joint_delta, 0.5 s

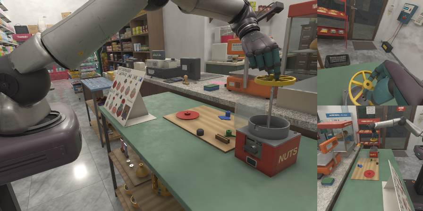R joints 23 60 46 47 103 -102 -37, 674 -208 287, 24 -24 -94, -64 -77 3, 11, tips 16 29 124, 15 64 125, 6 45 63, -10 43 56, -22 42 51. Torso joints 721. Base. Camera 128 -511 391, 45 84 -31, 87 -50 -7

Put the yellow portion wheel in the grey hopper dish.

R502508499506500506507489t501509497i502491497m500500500r500500500l501499501 B500500500
